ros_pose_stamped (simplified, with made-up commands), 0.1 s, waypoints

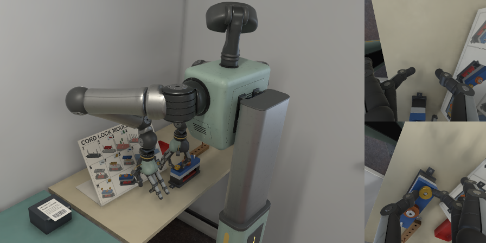R 296 -53 107, 0 0 -100, 74 67 0, 24, tips 0 -21 144, 23 79 145, 0 21 147, -23 79 145. L 289 156 93, 0 0 -100, 100 9 0, 42, tips 0 30 145, 23 -102 129, 0 -29 147, -23 -100 131. Base. Camera -600 1012 1018, 58 -69 -44, -74 -67 8
right_pose: {position: {x: 0.2955, y: -0.0531, z: 0.1070}, orientation: {x: -0.406, y: -0.914, z: -0.001, w: 0.002}}
right_gripper: {position: 0.0244}
right_thumb: {thumb_x: 0.0000, thumb_y: -0.0213, thumb_z: 0.1444}
right_index: {index_x: 0.0230, index_y: 0.0793, index_z: 0.1446}
right_middle: {middle_x: 0.0000, middle_y: 0.0208, middle_z: 0.1470}
right_ring: {ring_x: -0.0230, ring_y: 0.0793, ring_z: 0.1448}
left_pose: {position: {x: 0.2886, y: 0.1560, z: 0.0929}, orientation: {x: -0.673, y: -0.739, z: -0.001, w: 0.001}}
left_gripper: {position: 0.0415}
left_thumb: {thumb_x: 0.0000, thumb_y: 0.0304, thumb_z: 0.1449}
left_index: {index_x: 0.0230, index_y: -0.1024, index_z: 0.1291}
left_middle: {middle_x: 0.0000, middle_y: -0.0289, middle_z: 0.1467}
left_ring: {ring_x: -0.0230, ring_y: -0.1005, ring_z: 0.1311}
base: {forward: 0.0000, left: 0.0000, turn_left: 0.000}

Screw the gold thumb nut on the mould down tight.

right_pose: {position: {x: 0.2960, y: -0.0533, z: 0.1080}, orientation: {x: -0.212, y: -0.977, z: 0.000, w: 0.003}}
right_gripper: {position: 0.0251}
right_thumb: {thumb_x: 0.0000, thumb_y: -0.0227, thumb_z: 0.1444}
right_index: {index_x: 0.0230, index_y: 0.0788, index_z: 0.1448}
right_middle: {middle_x: 0.0000, middle_y: 0.0209, middle_z: 0.1462}
right_ring: {ring_x: -0.0230, ring_y: 0.0786, ring_z: 0.1449}
left_pose: {position: {x: 0.2885, y: 0.1566, z: 0.0928}, orientation: {x: -0.673, y: -0.739, z: -0.001, w: 0.001}}
left_gripper: {position: 0.0417}
left_thumb: {thumb_x: 0.0000, thumb_y: 0.0298, thumb_z: 0.1448}
left_index: {index_x: 0.0230, index_y: -0.1020, index_z: 0.1295}
left_middle: {middle_x: 0.0000, middle_y: -0.0290, middle_z: 0.1466}
left_ring: {ring_x: -0.0230, ring_y: -0.1032, ring_z: 0.1284}
base: {forward: -0.0002, left: -0.0004, turn_left: 0.000}
